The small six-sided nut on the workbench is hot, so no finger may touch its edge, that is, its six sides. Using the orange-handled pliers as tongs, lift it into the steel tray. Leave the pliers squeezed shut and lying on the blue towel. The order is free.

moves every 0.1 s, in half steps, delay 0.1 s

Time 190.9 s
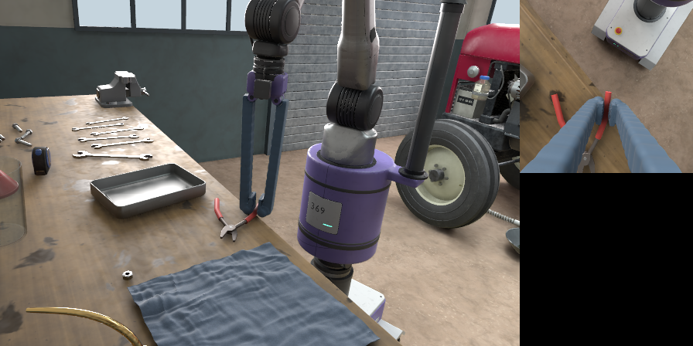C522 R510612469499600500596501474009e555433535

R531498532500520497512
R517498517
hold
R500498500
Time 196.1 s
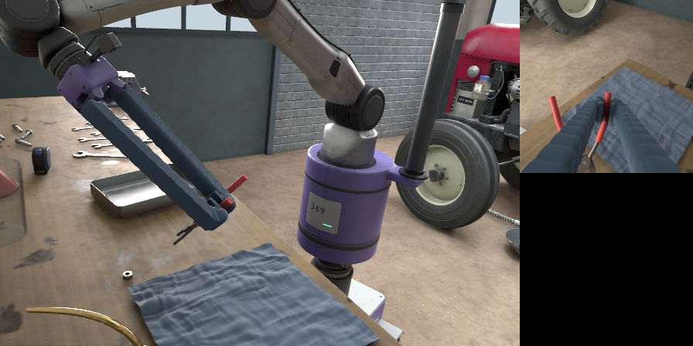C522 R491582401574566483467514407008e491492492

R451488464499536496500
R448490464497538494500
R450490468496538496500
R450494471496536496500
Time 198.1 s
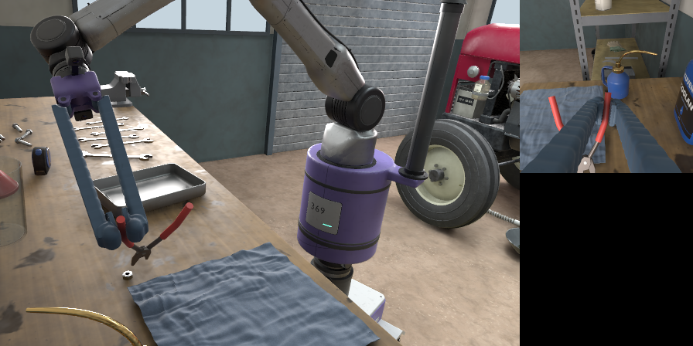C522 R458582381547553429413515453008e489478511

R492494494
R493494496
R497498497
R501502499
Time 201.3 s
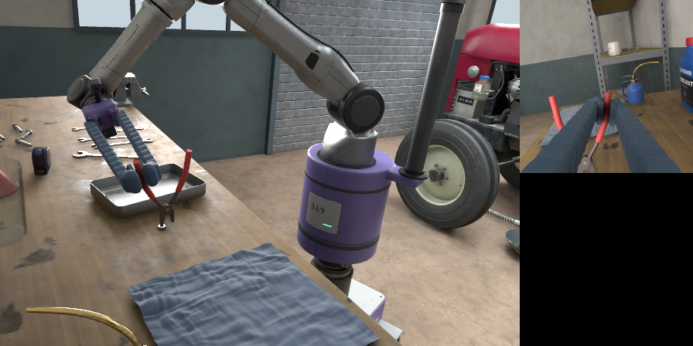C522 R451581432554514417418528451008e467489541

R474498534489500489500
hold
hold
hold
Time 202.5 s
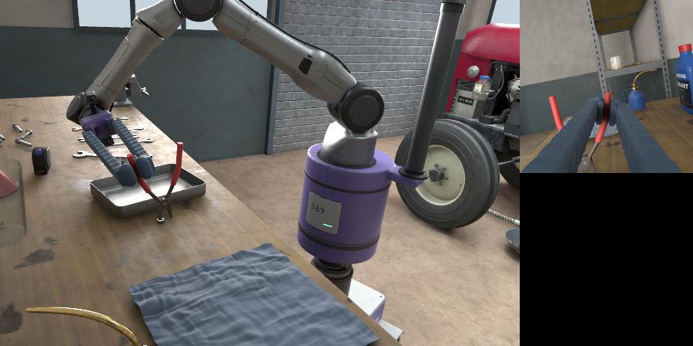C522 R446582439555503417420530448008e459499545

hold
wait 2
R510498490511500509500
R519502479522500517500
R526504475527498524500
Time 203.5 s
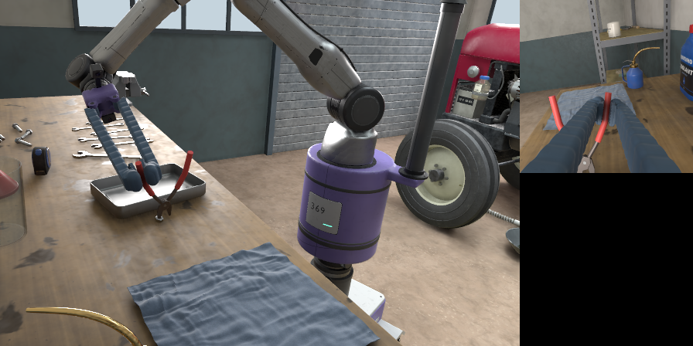C522 R452583434552532421415524454008e475478541

R520512483522496523500
R519514482522498520500
R517516483522498520500
R516518482524500519500
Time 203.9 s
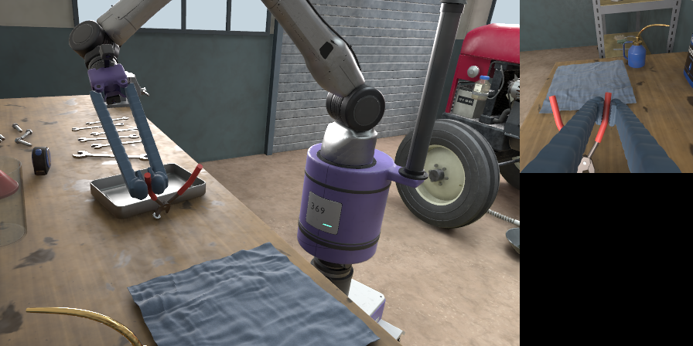C522 R456586430547555430412518455008e488466537

R513520482525500517500
R512520483524504519500
R510520482524506522500
R512520486522506523500
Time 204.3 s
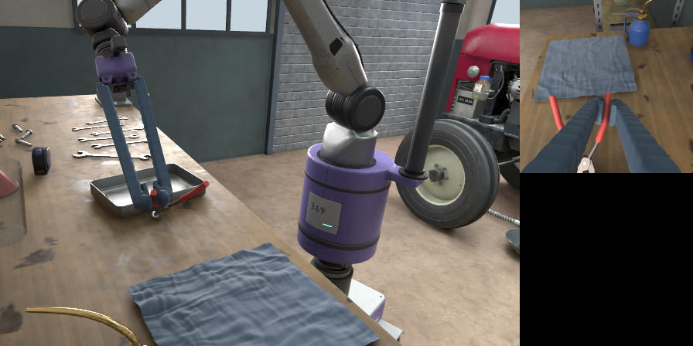C522 R458591426537573443410513458008e501458531

R509522489522506523500
R507522490524504522500
R507524490524504524500
R506524492524504524500
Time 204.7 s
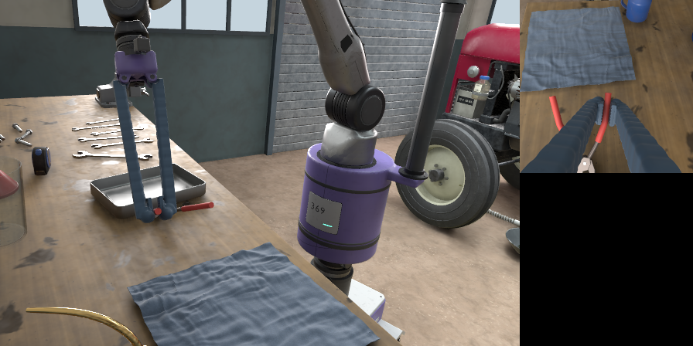C522 R460597423521587455407503463008e514452526

R507524493522504523500
R503522494520504520500
R501520496517504517500
R503518500517502517500
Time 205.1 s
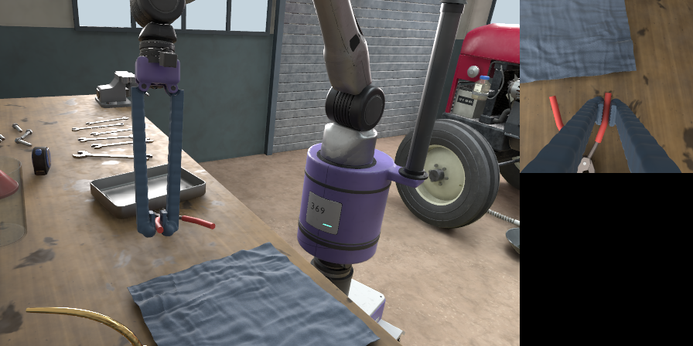C522 R461604421504595469407493465008e524449519

R501518501517502517500
R501520501517502517500
R500518503514500517500
R496510507510500510500
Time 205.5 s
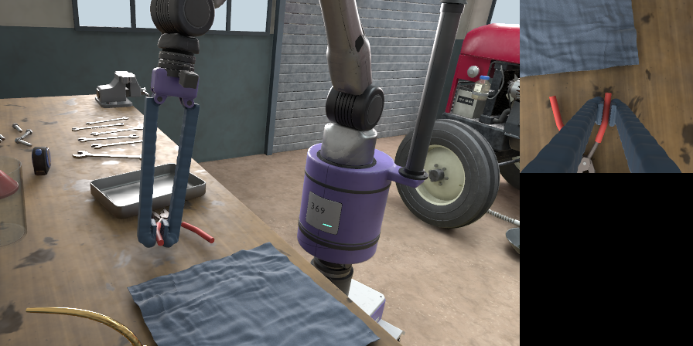C522 R461609421491598480408484465008e530449513

R491500511
R487496515
R491496514
R493498513
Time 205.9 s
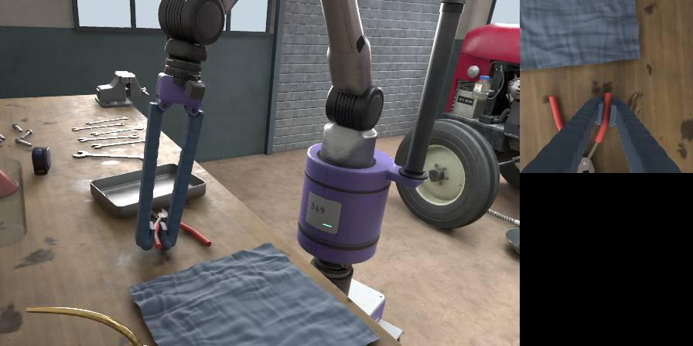C522 R459610422487598485409482464008e531450511

R493498510
R497496506
hold
R501496501499500501500
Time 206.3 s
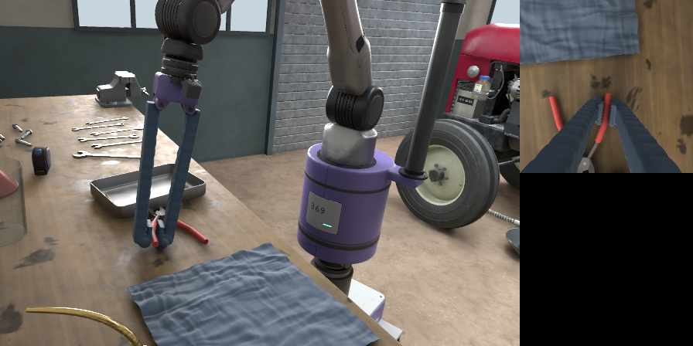C522 R458610424487598485408482464008e530450512

hold
hold
R503474503489500489500
R506452503481498477500
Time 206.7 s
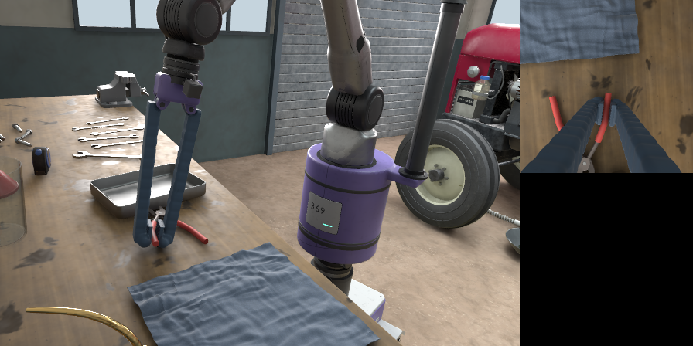C522 R458610424486598485409481464008e530450512

R506440509475498471500
R507448507475496471500
R506454509475496474500
R503452514475496474500
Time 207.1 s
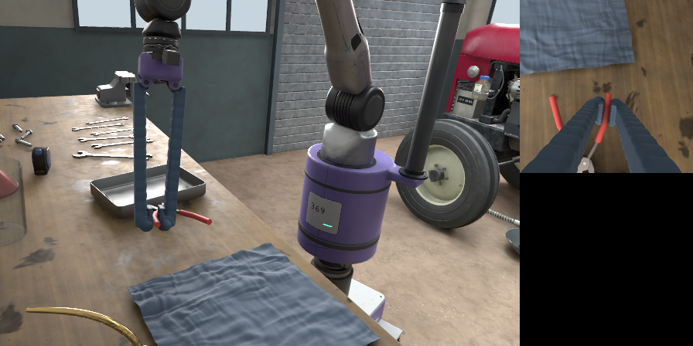C522 R459601425504595469407492465008e525448522

R501454518474496473500
R498458524475494471500
R495462527476494473500
R494462528476494476500
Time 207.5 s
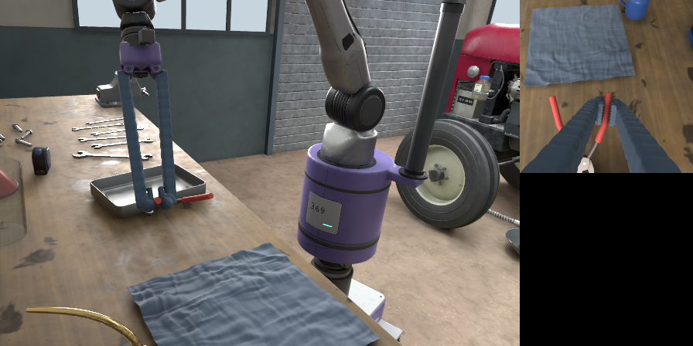C522 R459592429523585452407504463008e514450531

R494464531473494476500
R492468530475494477500
R494478520485496484500
hold
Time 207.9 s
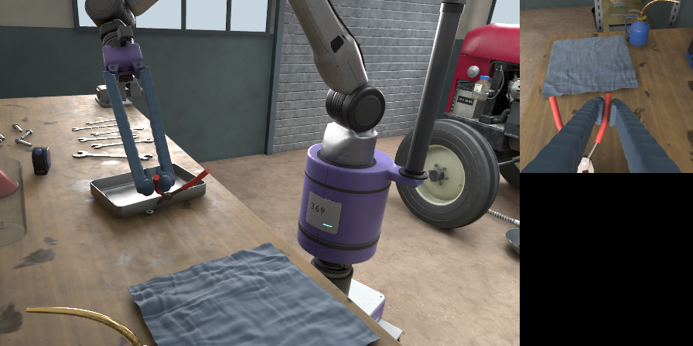C522 R457586435539568438410513458008e500456538

hold
R501496501
R496496499
R493496496
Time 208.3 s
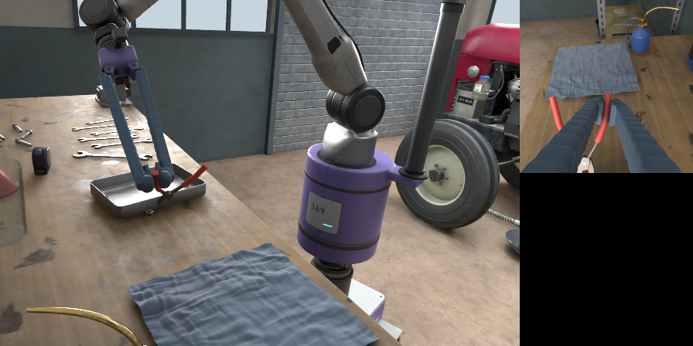C522 R457585435541566437411514457008e498458538

R490496496
R492496497
R493496496
R493496496
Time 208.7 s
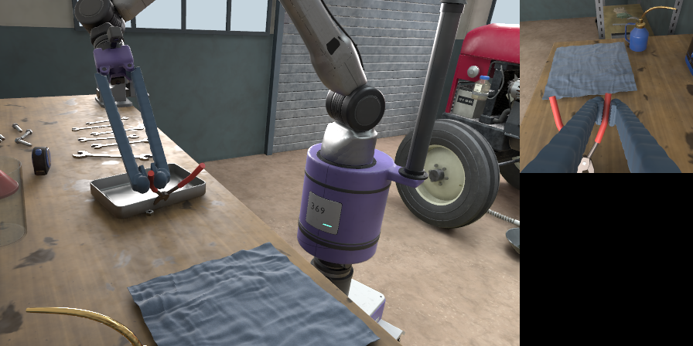C522 R455585434541566438411514457008e497459537

R490496496
R490494496
R493494496
R496498499
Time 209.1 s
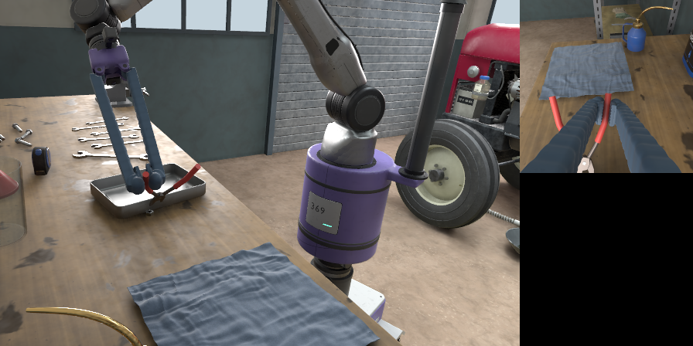C522 R453585433541566438411514457008e495460536

R500502500
R503504500
R503504500503500500500
R503506500
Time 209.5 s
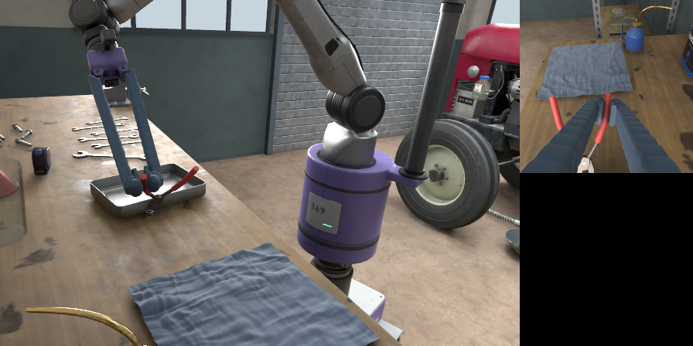C522 R452586432541566437411514457008e494461536

R503506500
R504506501
R504506501
R504506501
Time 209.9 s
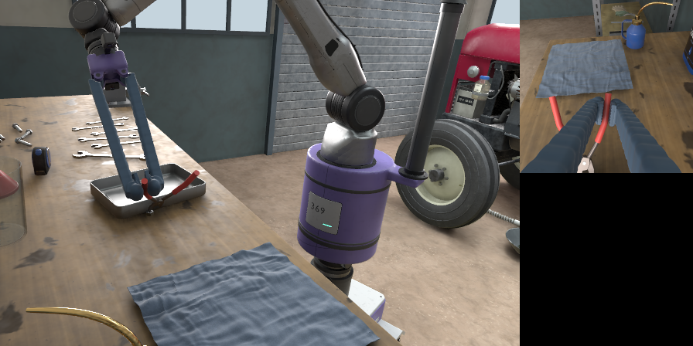C522 R453588432541567438411515457008e494462535

R501496501
hold
hold
hold
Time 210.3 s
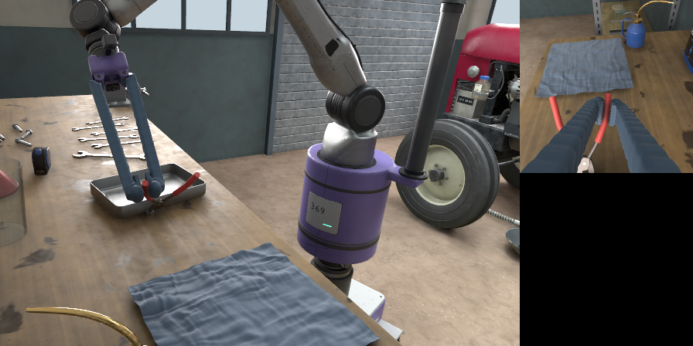C522 R453589432541567438411515457008e494461535

hold
hold
R493486510489500491500
R487476518480502483500
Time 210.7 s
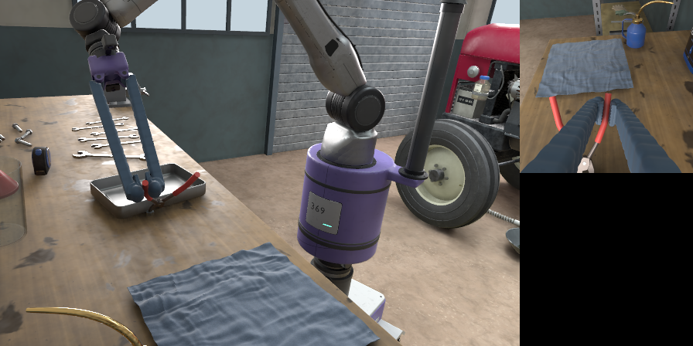C522 R453589432541567438411515457008e494462535

R481474524476502478500
R486476522475502480500
R483480520476502481500
R483480522475500480500
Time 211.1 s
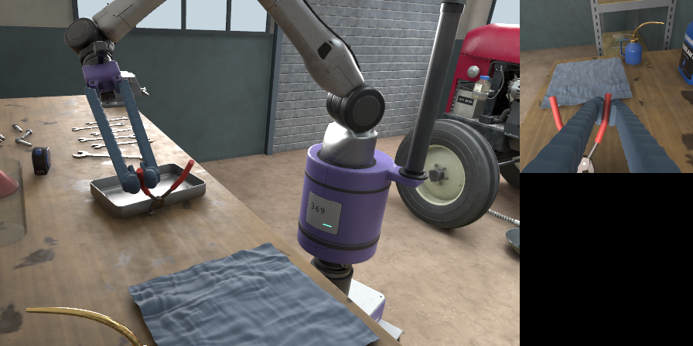C522 R450585435548550428412519456008e483469541

R484484521476500478500
R483486522476502478500
R483488522475502480500
R483490522478500480500
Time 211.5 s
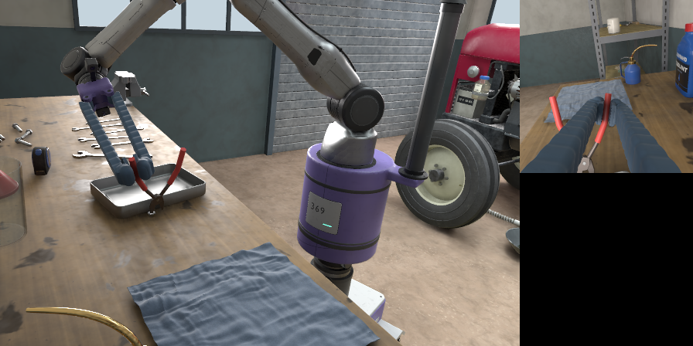C522 R445582440553529420415524453008e471482545

R483494522476500478500
R486494520478500480500
R490496513485502487500
hold
